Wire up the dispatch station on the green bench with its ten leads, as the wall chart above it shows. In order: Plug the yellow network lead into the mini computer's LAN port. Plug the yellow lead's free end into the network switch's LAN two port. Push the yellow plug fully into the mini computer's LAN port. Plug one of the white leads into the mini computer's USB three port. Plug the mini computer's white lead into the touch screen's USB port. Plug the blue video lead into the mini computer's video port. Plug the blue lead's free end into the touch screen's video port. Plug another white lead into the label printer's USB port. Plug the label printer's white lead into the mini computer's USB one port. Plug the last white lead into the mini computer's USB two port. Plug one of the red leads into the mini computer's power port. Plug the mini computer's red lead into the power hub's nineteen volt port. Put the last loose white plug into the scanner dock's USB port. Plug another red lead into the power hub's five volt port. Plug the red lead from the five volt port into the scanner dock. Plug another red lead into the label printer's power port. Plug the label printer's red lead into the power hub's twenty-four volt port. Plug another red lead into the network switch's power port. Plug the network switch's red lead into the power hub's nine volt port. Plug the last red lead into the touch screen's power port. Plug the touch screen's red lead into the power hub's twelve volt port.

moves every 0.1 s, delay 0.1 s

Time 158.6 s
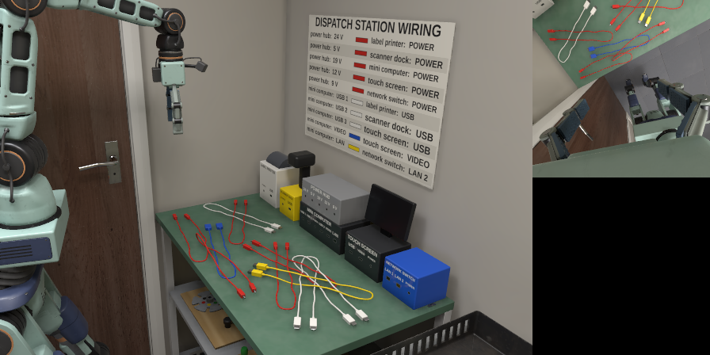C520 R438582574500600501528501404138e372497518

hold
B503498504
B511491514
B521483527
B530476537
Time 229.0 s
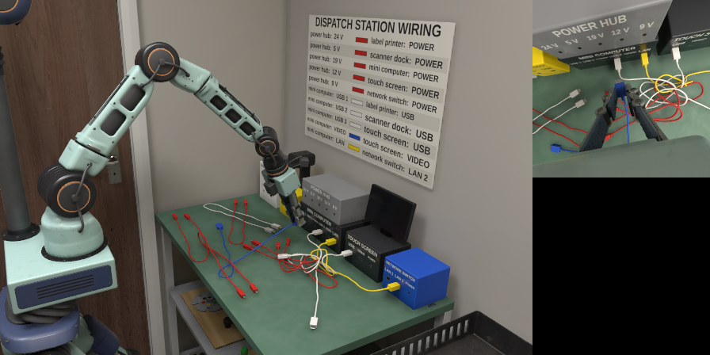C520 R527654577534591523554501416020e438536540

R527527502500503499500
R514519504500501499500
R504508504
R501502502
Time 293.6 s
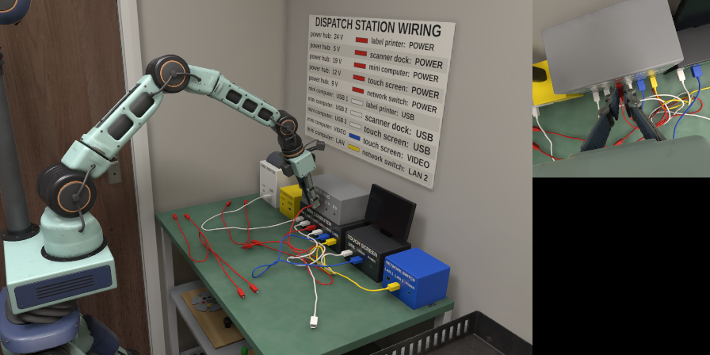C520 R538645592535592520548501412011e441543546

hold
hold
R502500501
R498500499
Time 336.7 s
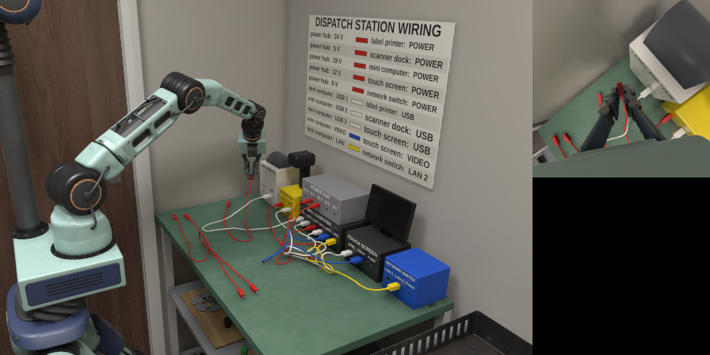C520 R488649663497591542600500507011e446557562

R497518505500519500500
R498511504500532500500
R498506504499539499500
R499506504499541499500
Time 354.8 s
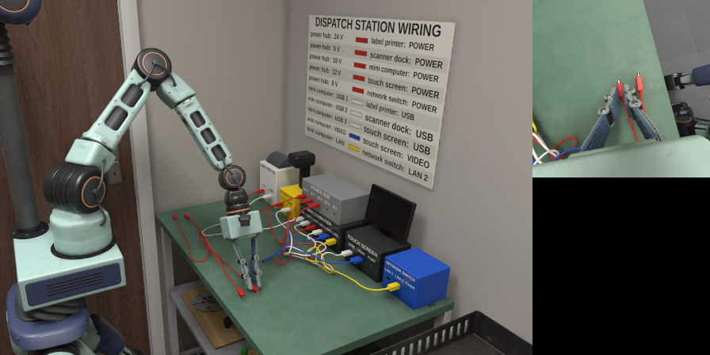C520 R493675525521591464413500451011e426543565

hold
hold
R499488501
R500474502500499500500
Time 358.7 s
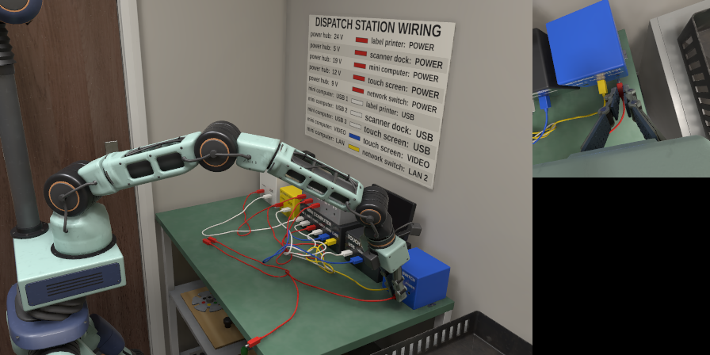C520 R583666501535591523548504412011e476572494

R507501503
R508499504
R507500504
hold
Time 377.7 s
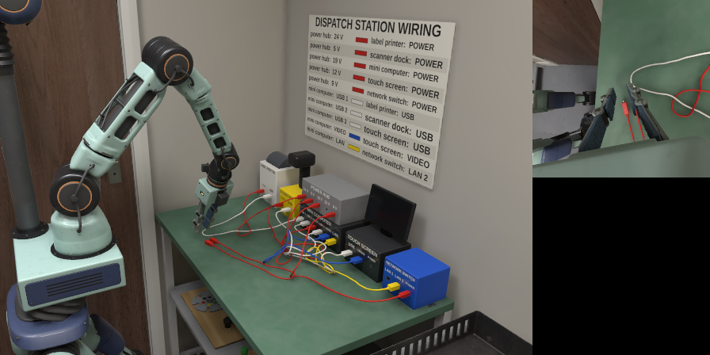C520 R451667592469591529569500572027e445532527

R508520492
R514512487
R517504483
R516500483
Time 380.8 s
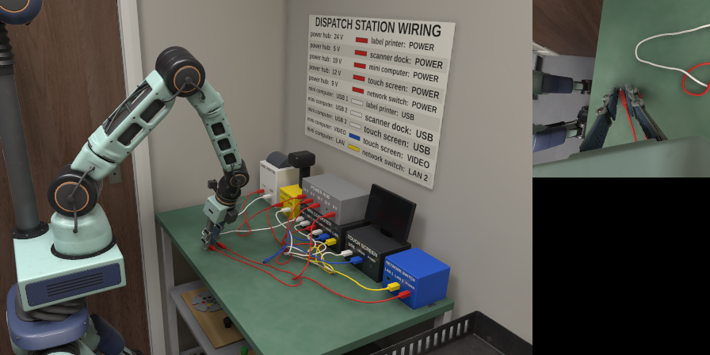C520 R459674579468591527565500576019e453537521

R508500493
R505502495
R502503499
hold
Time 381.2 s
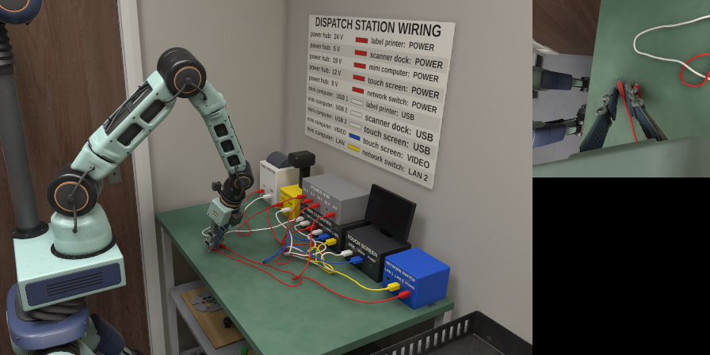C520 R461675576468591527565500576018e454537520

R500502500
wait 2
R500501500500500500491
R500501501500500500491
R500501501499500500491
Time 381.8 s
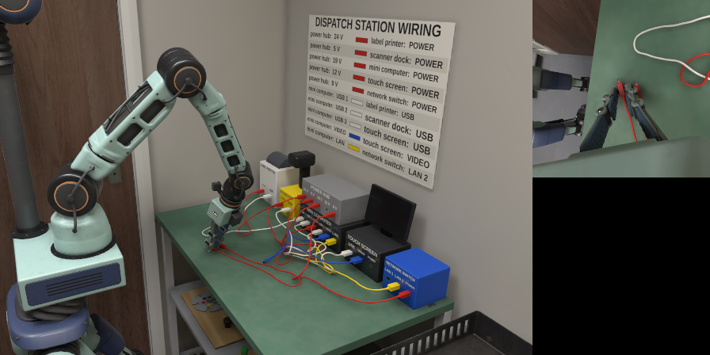C520 R462675576468591528565500576015e454537520

R500500500499500500488
hold
hold
hold
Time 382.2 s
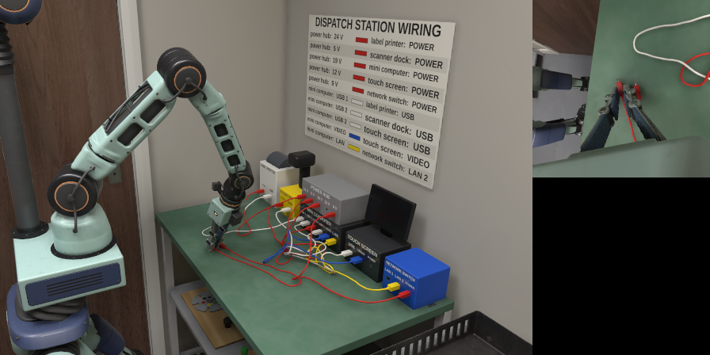C520 R462675576468591527565500576011e454537520

R500488500
R501475499
R503459497500504500500
R507449495500510501500
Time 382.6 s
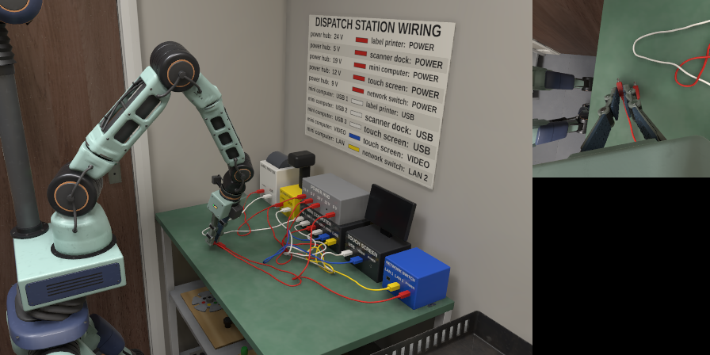C520 R462668576469591527565500576011e450534519

R513446492500514501500
R519450489500516501500
R527459486500518501500
R533467482500520501500
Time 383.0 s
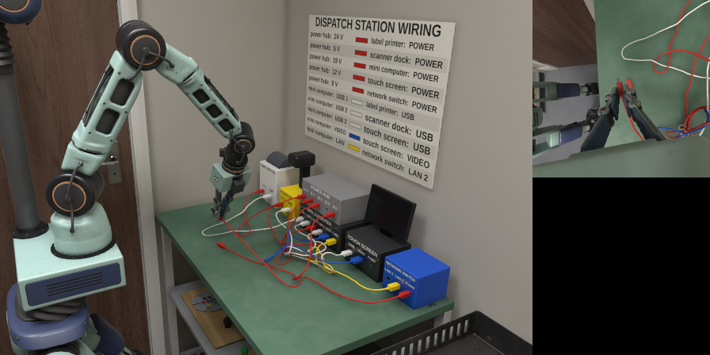C520 R469645572475591533580500560011e434522513

R539476479500522500500
R542485478500522500500
R543493479500523500500
R543497478500524500500
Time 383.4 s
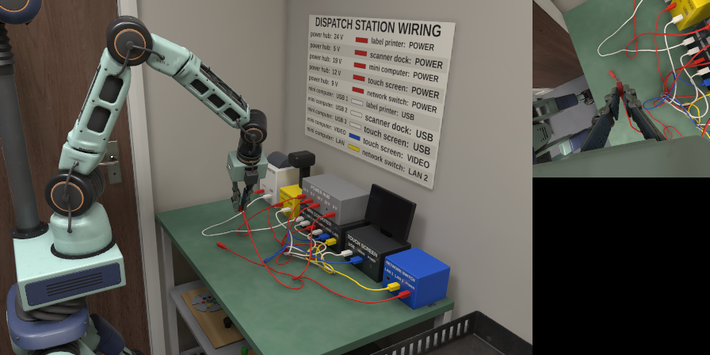C520 R486636563487591540595501530011e429519509

R541498478500524499500
R541499479499525499500
R542500479499525499500
R543500479499525499500
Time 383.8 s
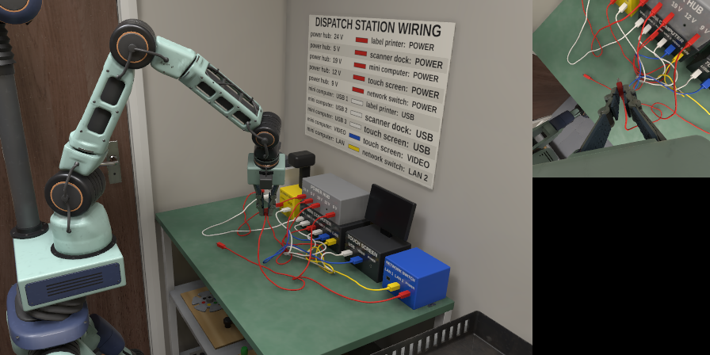C520 R504635553502591542600501493011e432521507

R542500479500525499500
R542501480500525499500
R542501480499524499500
R543502479499523500500
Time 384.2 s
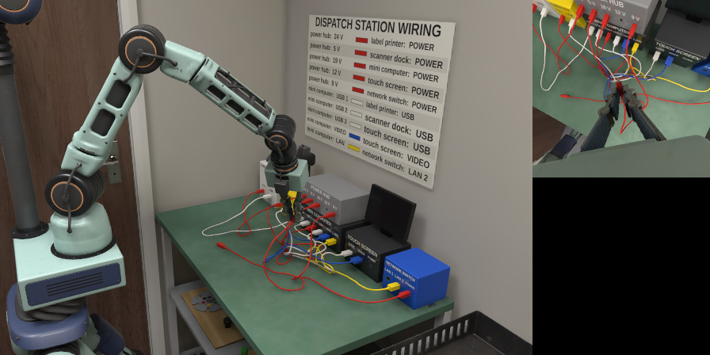C520 R523635544517591538590500457011e437523507

R545504479500523499500
R545508480500522499500
R545514482499521499500
R543523485499519499500
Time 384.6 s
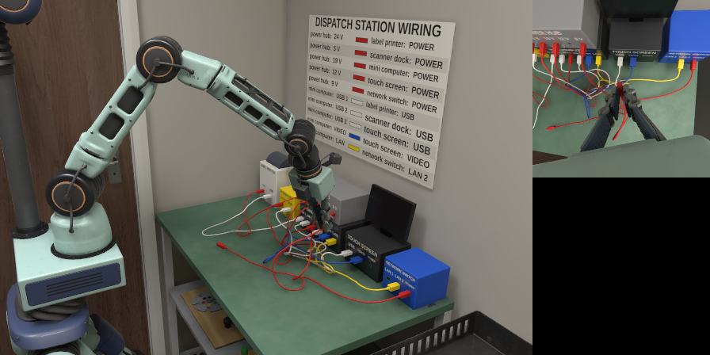C520 R543638535528591530571501430011e445529509

R541533489500518499500
R535541494500515499500
R527545500499511499500
R519545504499507499500
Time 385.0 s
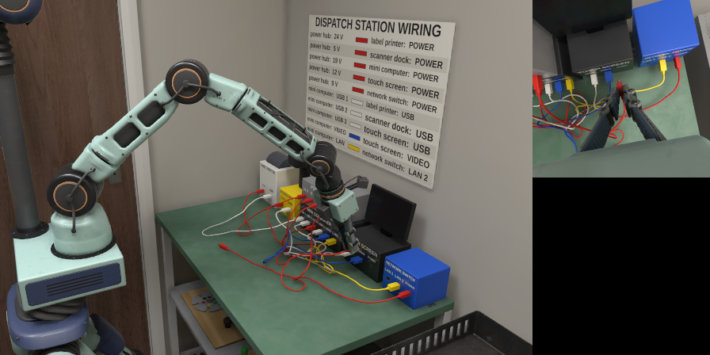C520 R559653531534591522552501414011e458541513

R511534504e515522507
R505522502e509514504
R502510502
hold
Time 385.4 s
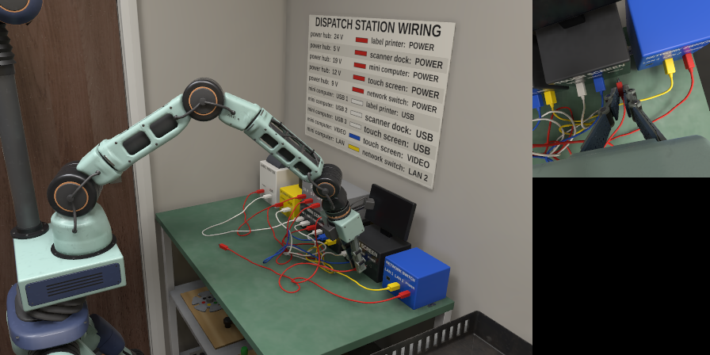C520 R564666533536591519548500412011e466552517

hold
hold
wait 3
R502501500
R504501500
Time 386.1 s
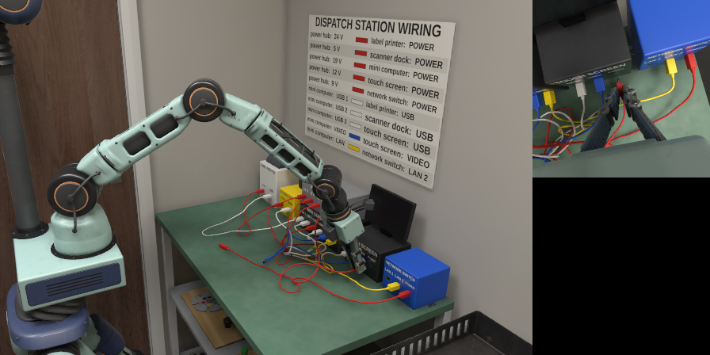C520 R564666533536591520548500412011e466552517

R506501501
R507499503
R507499504
R508500504
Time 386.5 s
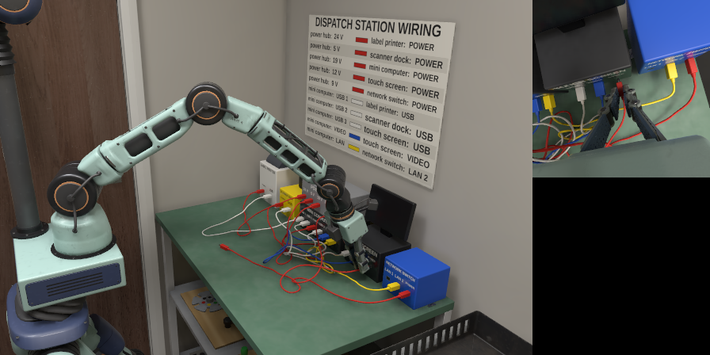C520 R567666534536591519548500412011e468554518

hold
hold
R503501502
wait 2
R505501503
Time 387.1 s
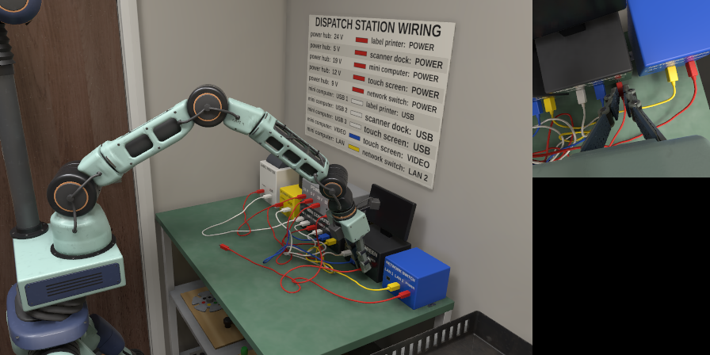C520 R568666534536591519548500412011e468555518

R506501503
R507501504
R508501504
hold
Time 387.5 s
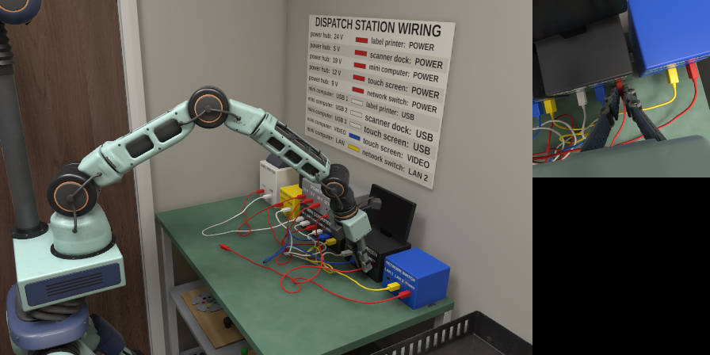C520 R569666535535592519548500412011e469556519

hold
R506501503
hold
R507501504
R508501504
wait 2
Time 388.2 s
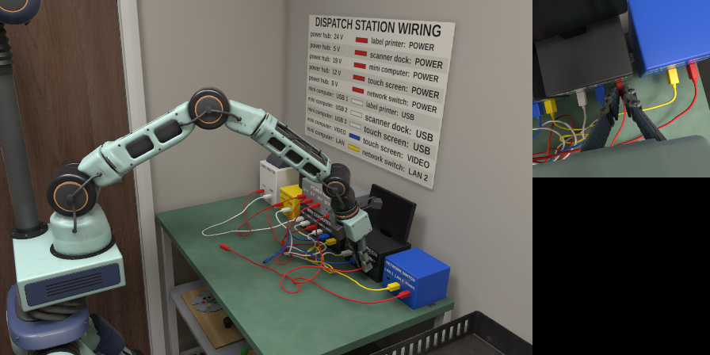C520 R569666535535592519548500412011e469557519

R503501501
R499501499
R498501499
hold
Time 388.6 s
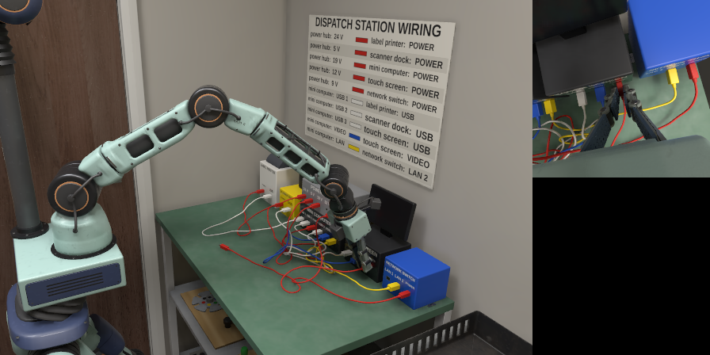C520 R569666535536591520548500412011e469556518

hold
R500500500
R501500500500500500514
R501500500500500500506
hold
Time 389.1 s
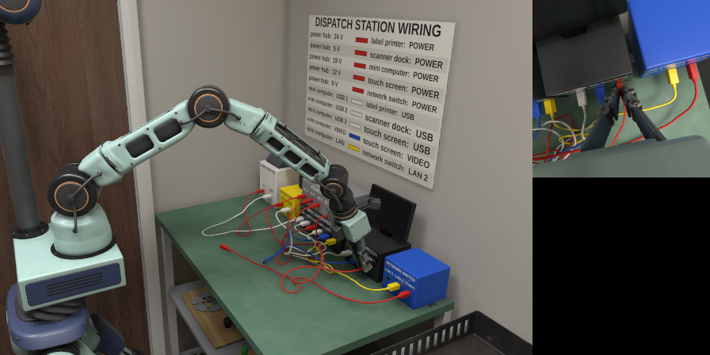C520 R569666535536591520548500412013e469556518

hold
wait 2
R497489498
R493475497500499500504
R487460497500495500500
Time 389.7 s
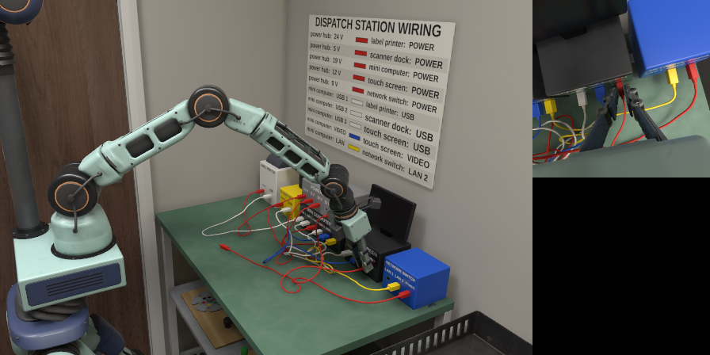C520 R568665535536591520548500412017e468555518

R480454498500490500500
R472455502500485500500
R465460507500481501500
R460470512500479501500
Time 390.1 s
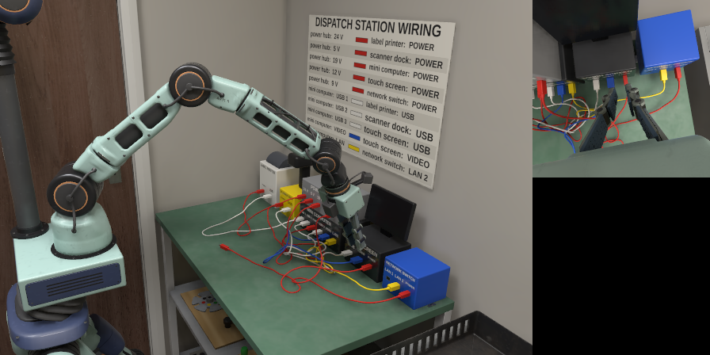C520 R560646534534591524560499420021e458541514

R457479516501478501500
R457488519501477501500
R457494521500475501500
R457498522500474501500
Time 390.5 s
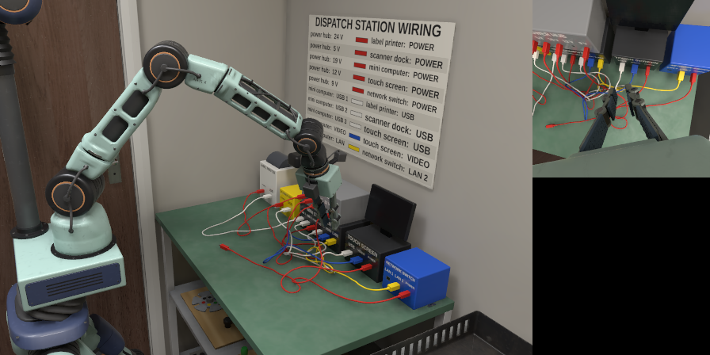C520 R542636540525591534582499443021e447531508

R458499522501473501500e490493499
R460499520501474501500e492495500
R460500521500474501500
R459500521500474501500
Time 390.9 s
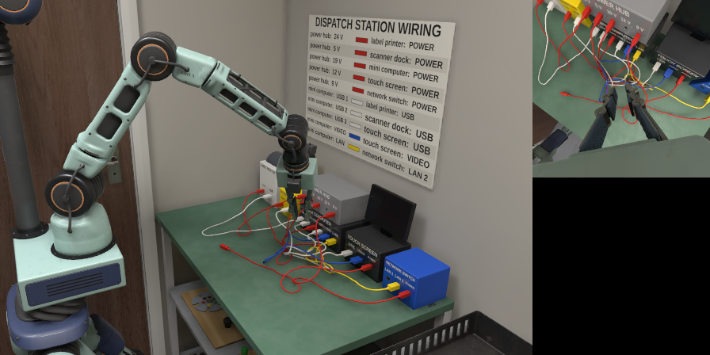C520 R523635549510591541598499479021e442527507

R459500522500473502500
R459501522500473501500
R459502522500475501500
R458502522500476501500
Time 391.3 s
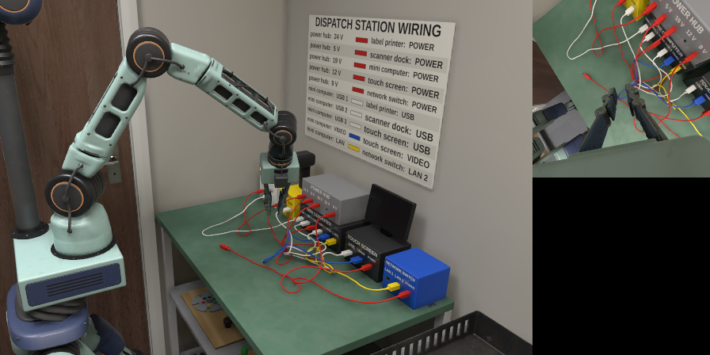C520 R506635559493591541598499519021e439525508

R457503523500476501500
R457508523501477501500
R457514523501479501500
R461526520500481501500
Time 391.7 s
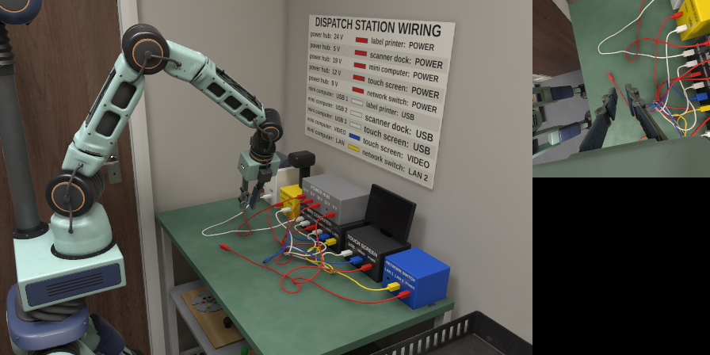C520 R487637569478591536585500552021e437524511

R465536518500483500500
R477543513500489500500
R487545507500493500500
R496536502
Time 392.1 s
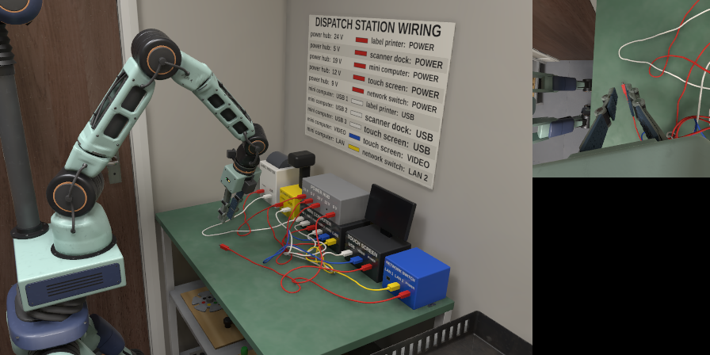C520 R472652576470591529570500571021e443528515

R499522500
R500509500
R500503500
R501500500500500500500
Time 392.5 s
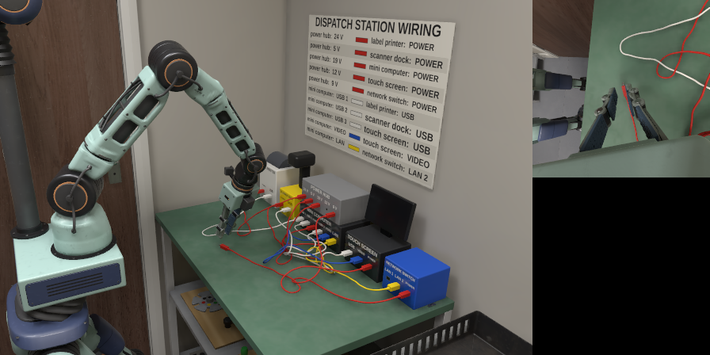C520 R471663577469591529568500573021e450533517

hold
hold
hold
hold
R501508500
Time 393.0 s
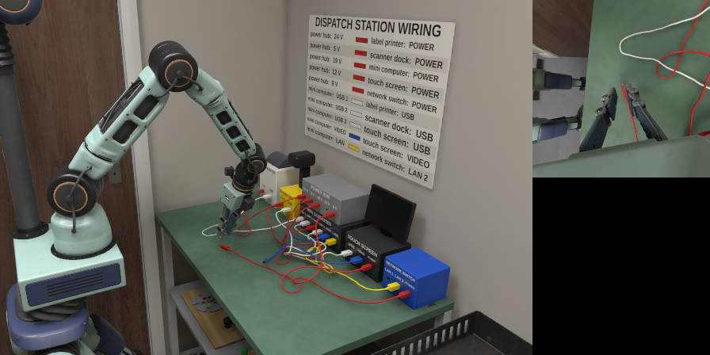C520 R471663577469591529568500573021e450534517

R503516500
R503522501500499500500
R503523500
R501520500
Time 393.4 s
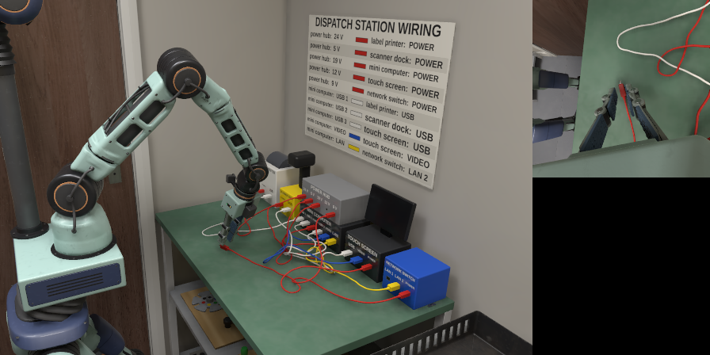C520 R472670577469591528567500574021e454537518

R501514500
R500507500
hold
hold
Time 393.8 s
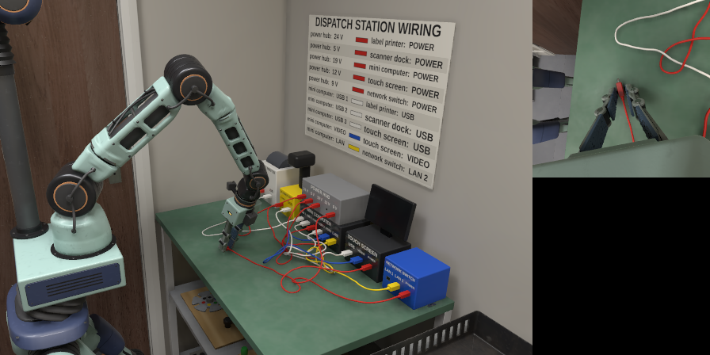C520 R472675577469591529567500574021e458541519

R500502500500500500490
R500501500500500500490
R500501500500500500490
R500500500500500500488
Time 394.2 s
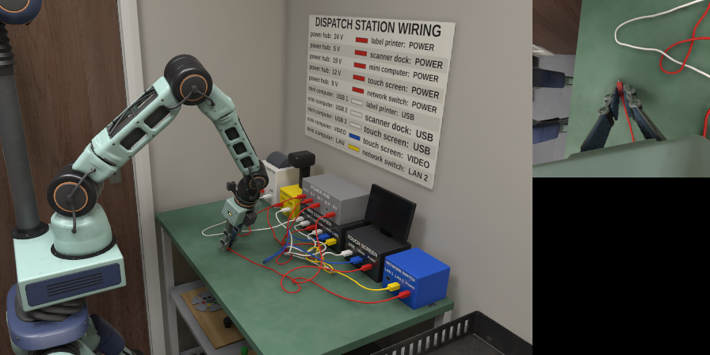C520 R472675577469591529567500574012e457541518

hold
hold
hold
R500489499
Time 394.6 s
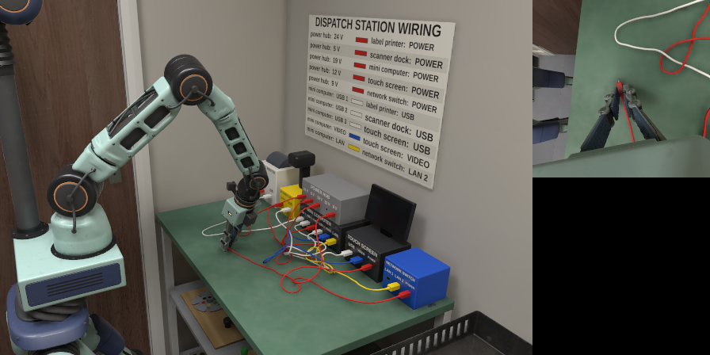C520 R472675577469591529567500574011e457541518

R501476499500501500500
R501463498500507500500
R503455498500514500500e467470493
R505453497500520501500
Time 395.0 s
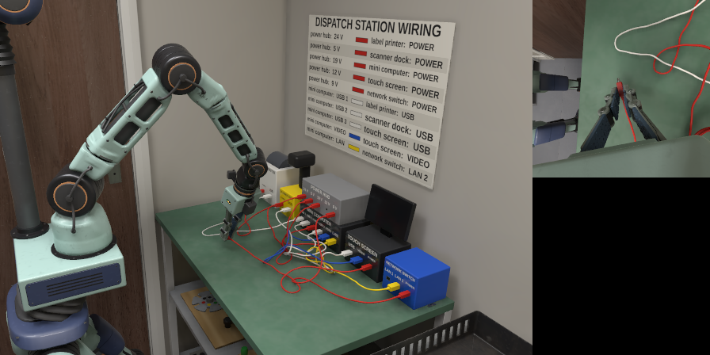C520 R473663576472591531573499569011e452535516

R507457498500525501500
R512462497500527501500
R516466498500528501500
R521473499500529501500
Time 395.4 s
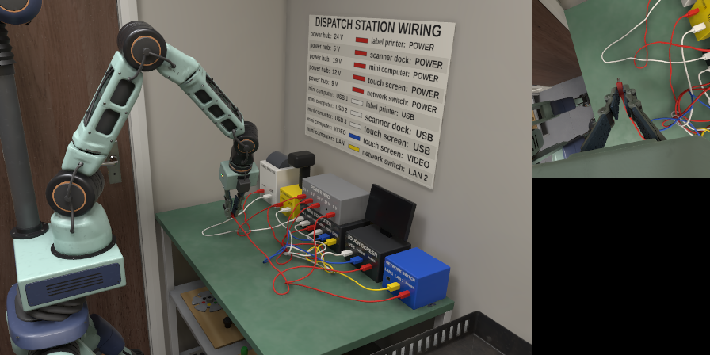C520 R477644575485591539593499537011e435523513

R527480499499529500500
R531488500500529499500
R533495500500530499500
R534498500500531500500
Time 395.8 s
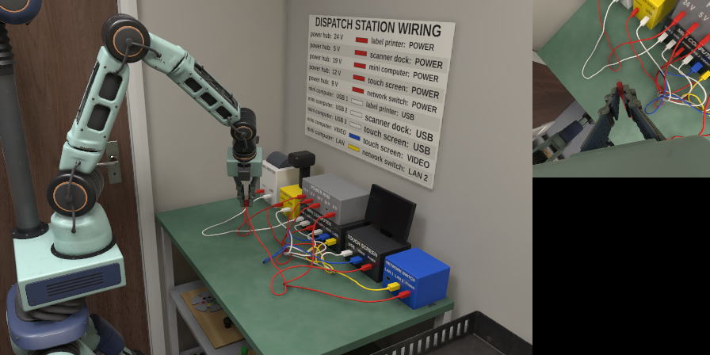C520 R489637575503591542600500492011e426519513

R534499501500530500500
R535500501499530499500
R536500501499530499500
R537500501500529499500
